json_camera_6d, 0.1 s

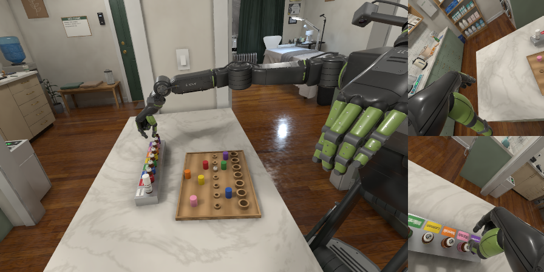R -230 -4 901, 16 88 45, -98 7 20, 8, tips 15 32 123, 15 66 126, 7 43 74, -10 40 66, -22 39 59. L 218 15 313, 6 88 48, 91 -25 33, 96, tips 15 12 123, 21 -106 124, 4 -106 125, -13 -107 122, -28 -104 102. Base. Camera 511, -6 -88 -48
{"right": {"position": [-0.230, -0.004, 0.901], "rotation": [-0.146, 0.469, -0.871, -0.976, 0.075, 0.204], "gripper": 0.008, "thumb": [0.015, 0.032, 0.123], "index": [0.015, 0.066, 0.126], "middle": [0.007, 0.043, 0.074], "ring": [-0.010, 0.040, 0.066], "little": [-0.022, 0.039, 0.059]}, "left": {"position": [0.218, 0.015, 0.313], "rotation": [-0.410, -0.413, 0.814, 0.910, -0.248, 0.332], "gripper": 0.096, "thumb": [0.015, 0.012, 0.123], "index": [0.021, -0.106, 0.124], "middle": [0.004, -0.106, 0.125], "ring": [-0.013, -0.107, 0.122], "little": [-0.028, -0.104, 0.102]}, "base": [0.000, 0.000, 0.000]}

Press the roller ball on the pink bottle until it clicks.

{"right": {"position": [-0.229, 0.005, 0.906], "rotation": [-0.146, 0.475, -0.868, -0.976, 0.076, 0.206], "gripper": 0.015, "thumb": [0.015, 0.025, 0.125], "index": [0.015, 0.065, 0.126], "middle": [0.006, 0.043, 0.073], "ring": [-0.010, 0.040, 0.066], "little": [-0.021, 0.039, 0.059]}, "left": {"position": [0.217, 0.015, 0.313], "rotation": [-0.409, -0.411, 0.814, 0.910, -0.249, 0.332], "gripper": 0.096, "thumb": [0.015, 0.012, 0.123], "index": [0.021, -0.106, 0.124], "middle": [0.004, -0.106, 0.125], "ring": [-0.013, -0.107, 0.122], "little": [-0.028, -0.104, 0.102]}, "base": [0.000, 0.000, 0.000]}
